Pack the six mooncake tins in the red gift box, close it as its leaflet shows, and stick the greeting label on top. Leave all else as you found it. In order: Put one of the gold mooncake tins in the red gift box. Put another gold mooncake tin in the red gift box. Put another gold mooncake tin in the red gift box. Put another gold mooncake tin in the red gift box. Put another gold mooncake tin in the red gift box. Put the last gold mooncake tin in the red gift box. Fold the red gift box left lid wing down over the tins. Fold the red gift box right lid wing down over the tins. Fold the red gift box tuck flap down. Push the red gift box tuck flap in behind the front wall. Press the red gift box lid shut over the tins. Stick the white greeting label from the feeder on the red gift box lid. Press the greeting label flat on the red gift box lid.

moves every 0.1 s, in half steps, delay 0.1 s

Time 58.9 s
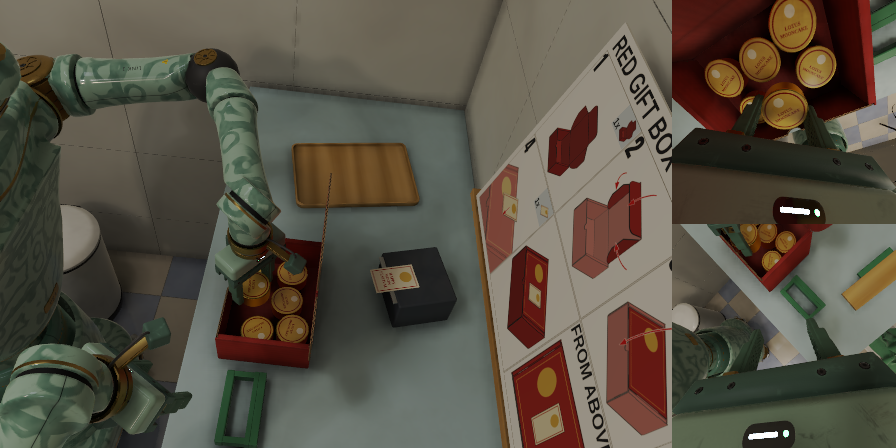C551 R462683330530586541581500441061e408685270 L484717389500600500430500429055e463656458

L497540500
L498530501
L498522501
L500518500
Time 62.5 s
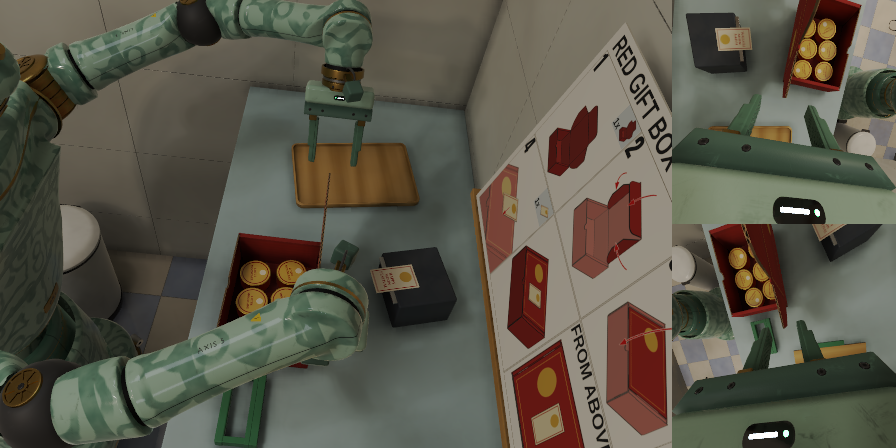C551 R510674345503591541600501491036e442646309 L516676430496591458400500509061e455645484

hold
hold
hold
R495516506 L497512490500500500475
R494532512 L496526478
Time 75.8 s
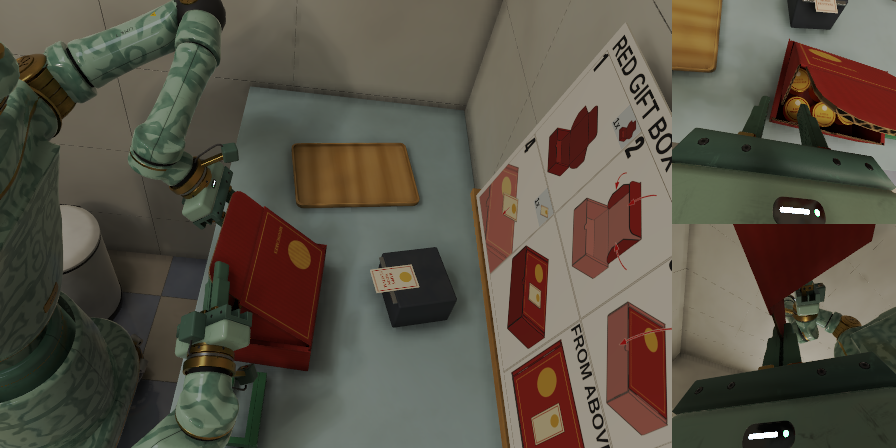C551 R475678374500486599433574510002e418690277 L480703414566575494492499400040e454644487

R499500498500500497500 L475486548
R497502500499500488500 L496492570500502500500
R497504500496498478500 L512492581501508502500
R493510500494498465500 L527480574504518502500
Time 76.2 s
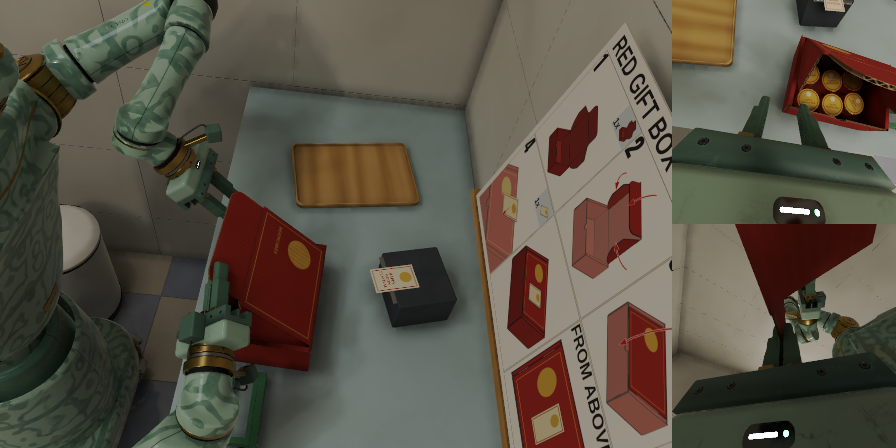C551 R475678374499486599435576510002e418690277 L475700423566575493491499400040e449643497

R490516500492498452500 L536464556510528503500
R488524501491498440500e503502500 L539438516518536504500
R488528501492500434500e500504500 L535420480522542506500e489456488
R490530500493500433500e497508500 L529418459526544508500
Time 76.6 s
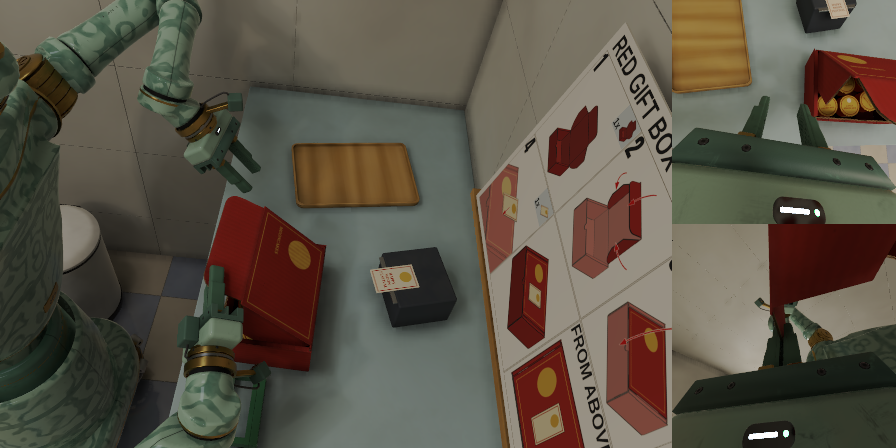C551 R473681374494493600463593505002e418691278 L482693434562577486472505404040e438646513

R493532500493500433500 L521424455526544508500
R496532501493500433500 L513438451526546508500
R498532501494500435500 L507450445524546509500
R503528500494500435500 L503466440525544511500
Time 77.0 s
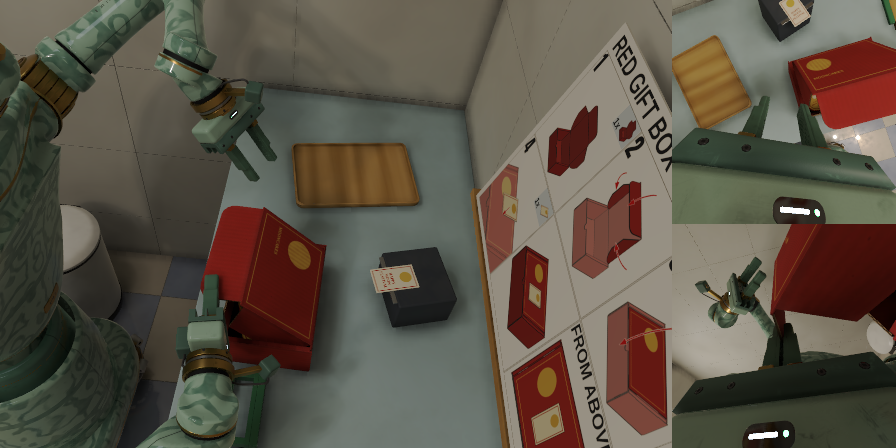C551 R472688375493502600510599499002e418693278 L487677425551584483443519420040e440635504

R507528500494500435500 L500476436525544511500
R510524500497500438500 L496488431524546512500
R510522500497500445500 L494498428522546513500
R507516500499500458500 L491510427523546515500
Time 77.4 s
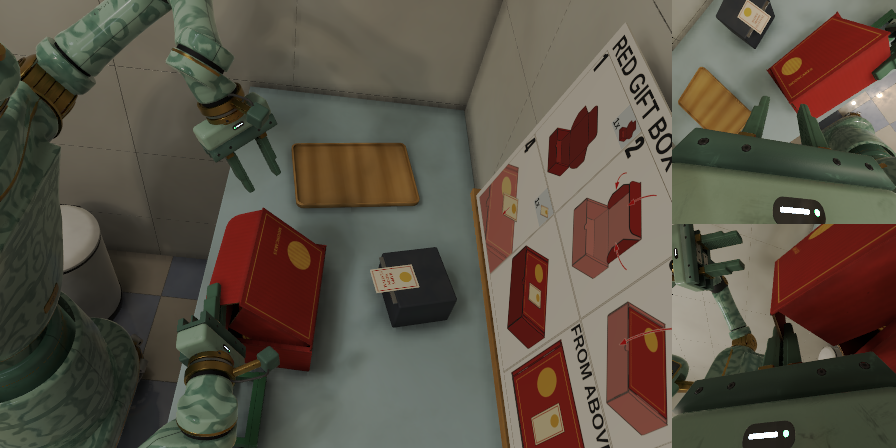C551 R473694374495510599553584494002e417696279 L487672411538591484419525447040e445628489

R503508500500500473500 L488518427523544515500
R501502502502500486500 L485528429523544515500
L482536434522544516500
R498498501 L479540448518540514500
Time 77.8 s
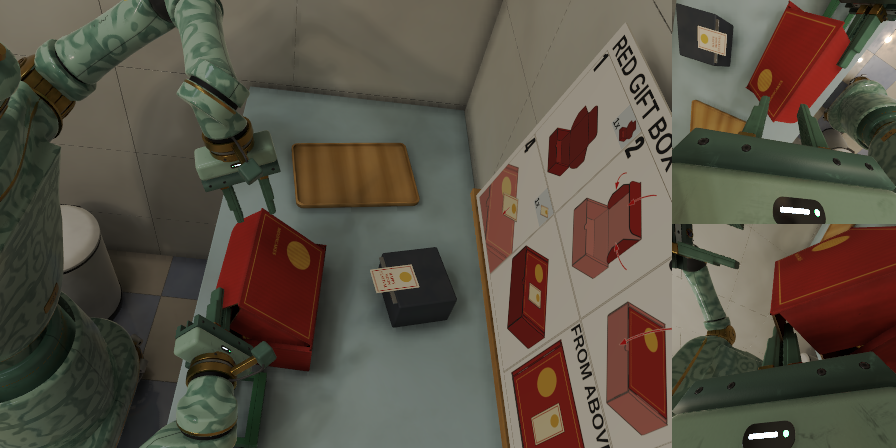C551 R475697374498514599570571492002e417697279 L485675396522597491404520481040e450626469

L479538461514532512500
L484528475510524510500
L488518484506516505500
L494508492502508503500
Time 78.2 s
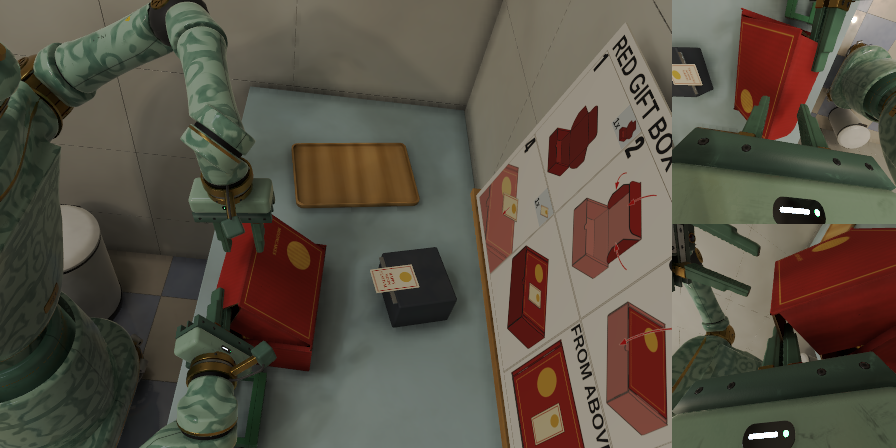C551 R475697374498514599570571492002e417697279 L481683387511599498401511507040e452629457

hold
hold
hold
hold
hold
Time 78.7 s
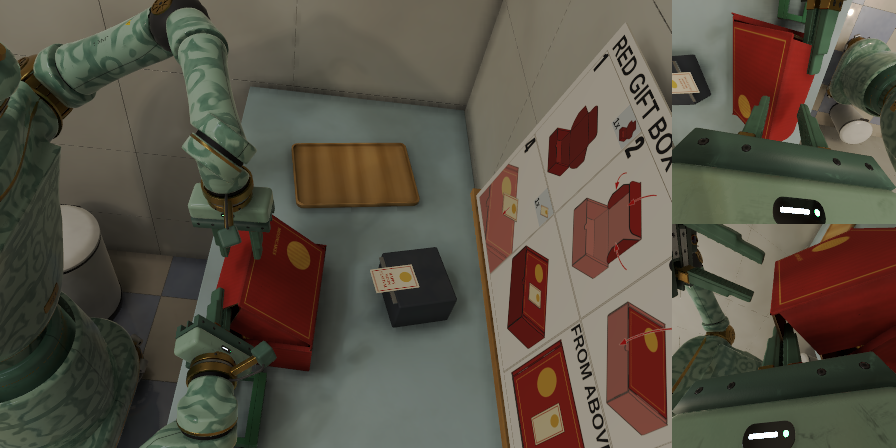C551 R475697374498514599570571492002e417697279 L481684386509600499401509510040e453629455

R497498500
hold
hold
L498500501500500500526
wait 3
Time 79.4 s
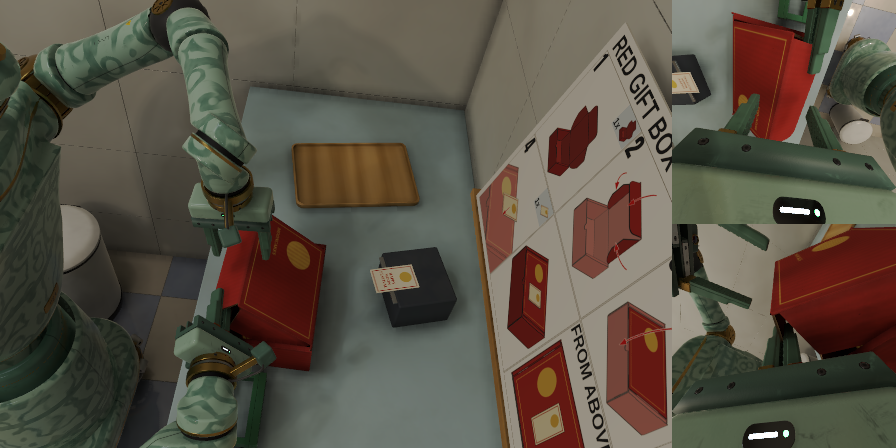C551 R475697374498514599570571492002e417697279 L481684386509600499401509510066e453630455

hold
R497496500503500500500 L501506502
R497494500502500503500 L508522504
R496494501505500506500 L511532505501502502500
R496494501504500509500 L507534502
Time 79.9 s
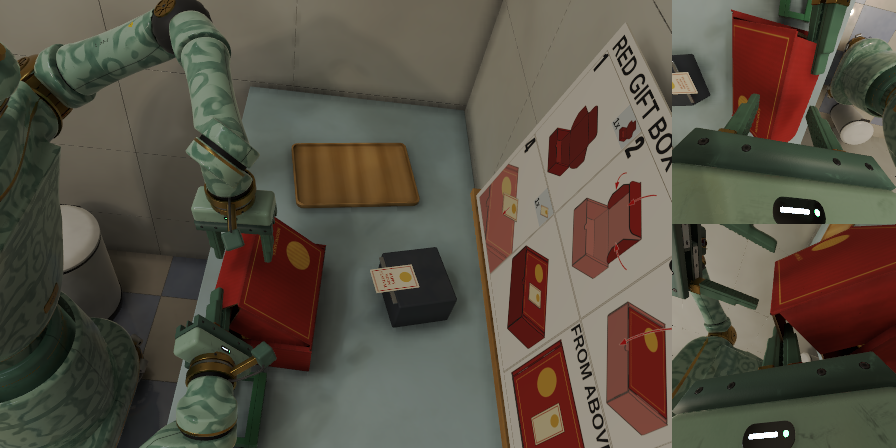C551 R474697374497514599568573492002e417697279 L482688386509600499401509511066e454631455

R496494501504500509500 L503532500
R496494501503500508500 L501532502
R497496500504500505500 L501524502
L500510500
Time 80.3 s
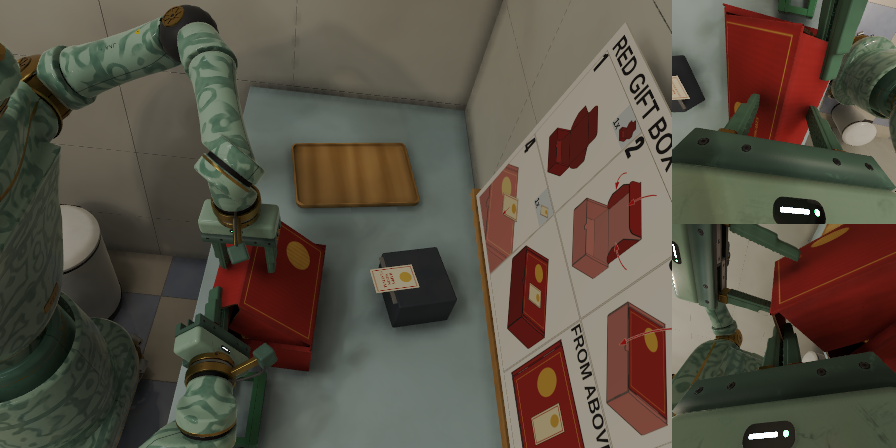C551 R474696374496513599563578492002e417697279 L483695387508600499401508511066e456635456

hold
R498496501
R498496501504500499516
R496492501
R493492500
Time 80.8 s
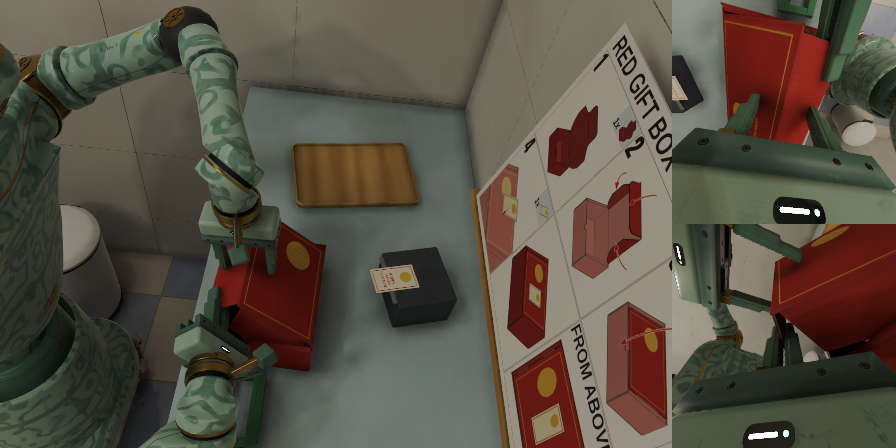C551 R474696374496512599563578493018e417697279 L483695387508600499401508511066e456635456

R493492500
hold
R499496486500500500500
R501494464
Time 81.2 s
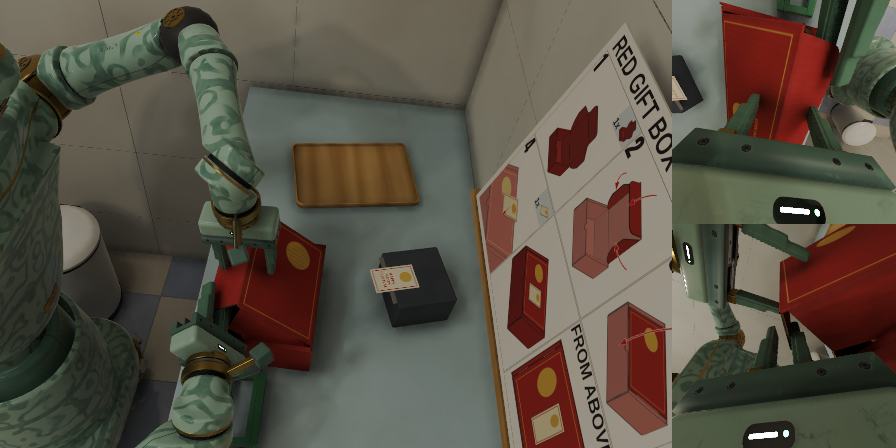C551 R473695374496511599563578494018e416697278 L483695387508600499401508512066e456635456

R503492446e479482481
R501492437e476480478
R510492433498500497500
R527492426492498493500
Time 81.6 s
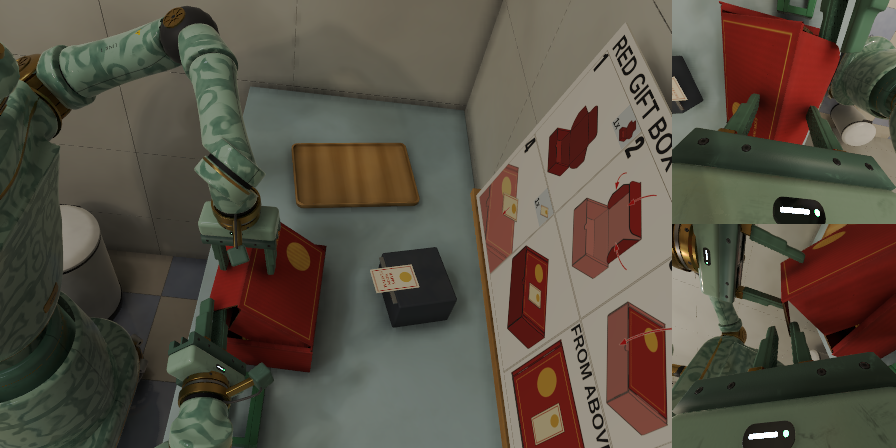C551 R473694365497511599563578494018e412694275 L483695386508600499401508511066e456635455

R559494449480494483500
R592500490466490468500
R613508522458488459500
R615514532453488455500
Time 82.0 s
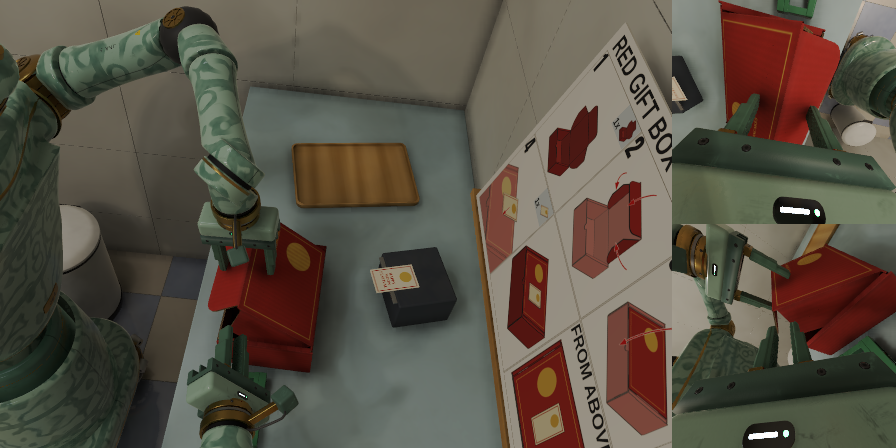C551 R484693354495524597572568487018e420688278 L483695386508600499401508511066e456635456

R610522531449488453500
R603532529446486453500
R596546529445484456500
R584558527446480460500
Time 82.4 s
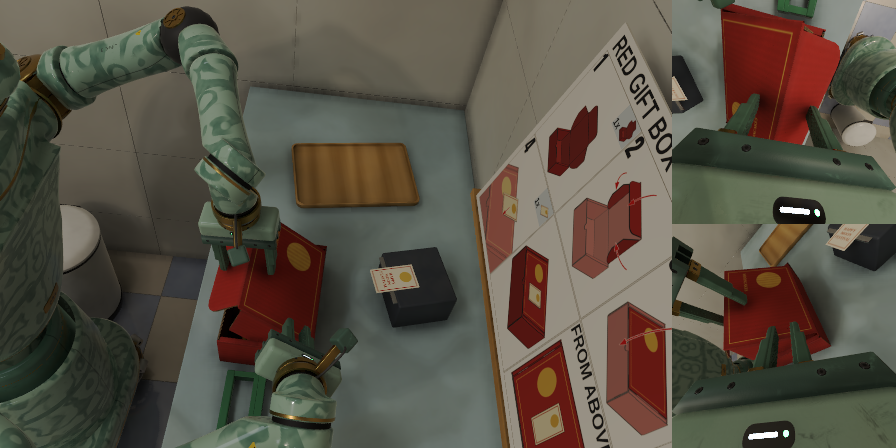C551 R507697360499557582591535477018e439677296 L483695386508600499401508511066e456635456

R567562523448478466500
R546558519454478474500
R523546515465484483500
R506532515479490488500
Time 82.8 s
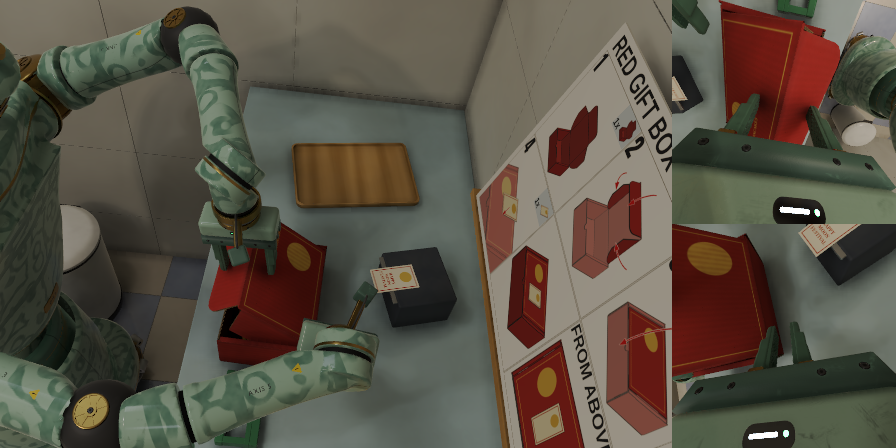C551 R521709364504581558599506485018e449670316 L483695386508600499401508511066e456635456

R495522516
R486514515496498498500
R485508516
R482508516
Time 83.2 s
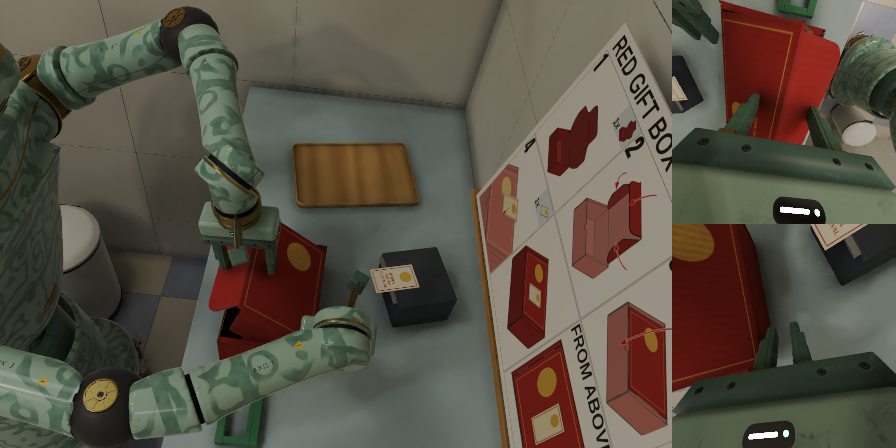C551 R521714368505586550599500489018e449670318 L483695386508600499401508511066e456635456

R487506512
hold
hold
hold
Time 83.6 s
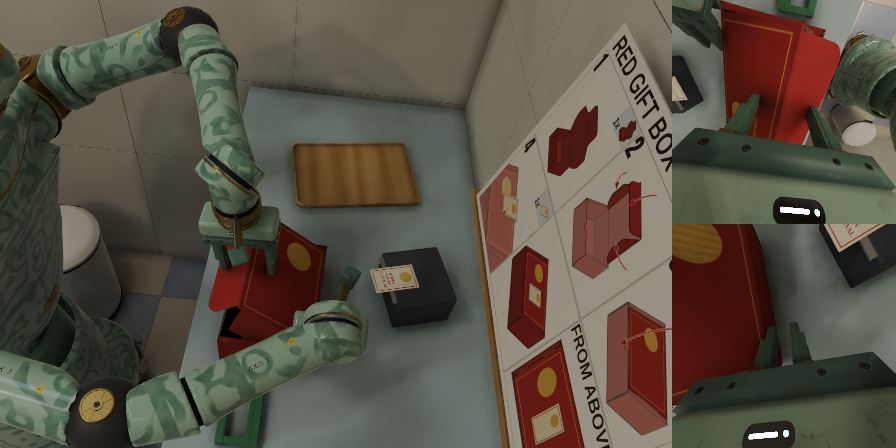C551 R518715370505586550599500490018e449671316 L483695386508600499401508511066e456635456

R498500501 L500500500499500498478
hold
hold
hold
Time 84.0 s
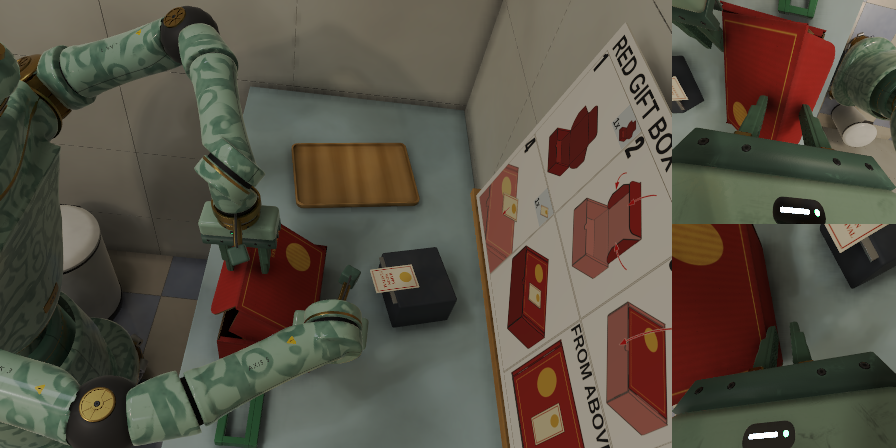C551 R518715370505586550599500490018e449671316 L483695386509600499401509511045e456635456

L500502500500500497497
L502504499500500490500
L502508499498500484500
hold
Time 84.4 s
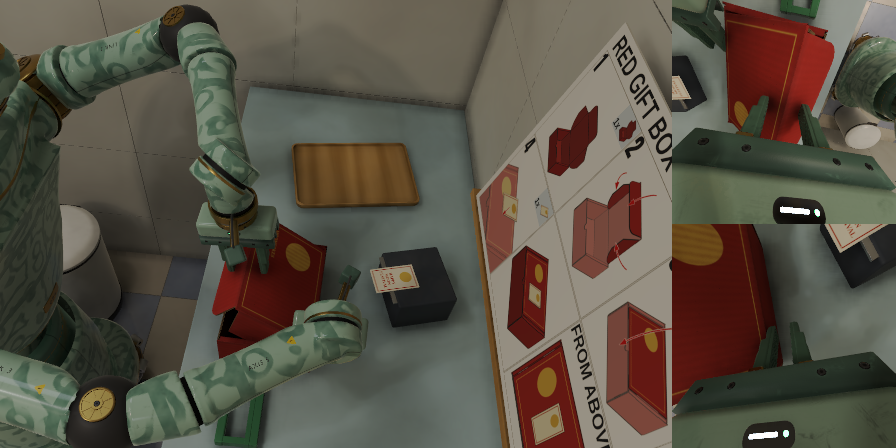C551 R518715370505586550599500490018e449671316 L483695386513599499401513511043e456635456

hold
L502502499500500497500
hold
hold
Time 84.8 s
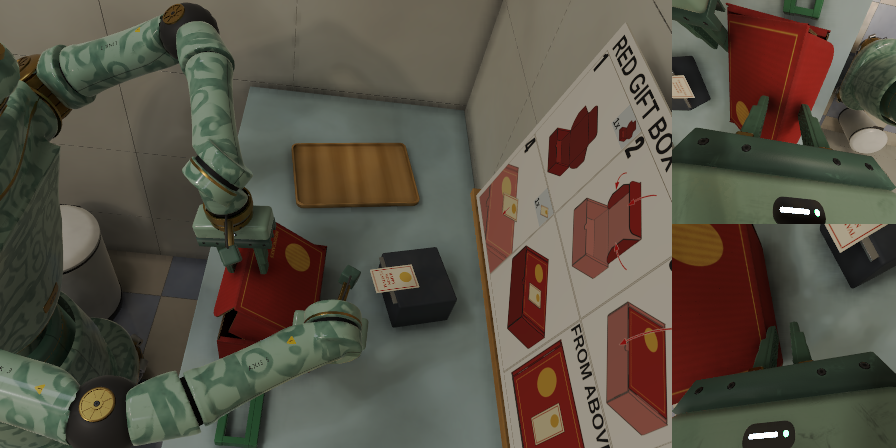C551 R518715370505586550599500490018e449671316 L483696386516599498402516511043e456635457

L500500500500500500500
hold
hold
hold
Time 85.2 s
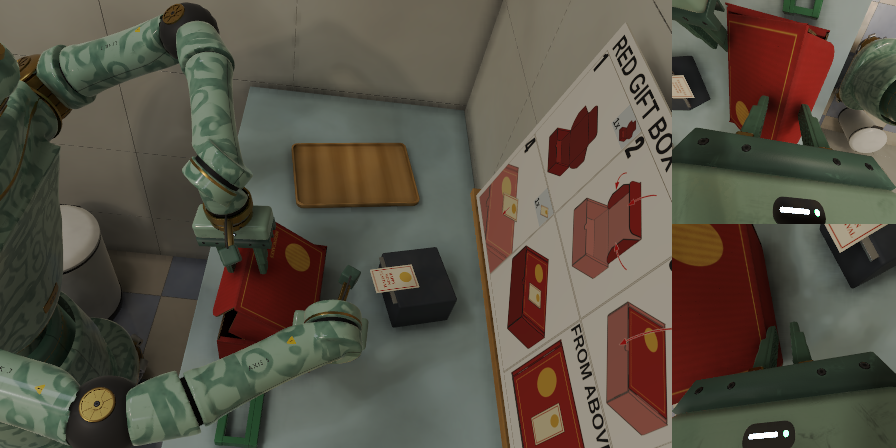C551 R518715370505586550599500490018e449671316 L483696386516599498402516511043e456635457

hold
L503504498499500491500
L506510498499500481500
L509516496498500470500
L512520496496500461500
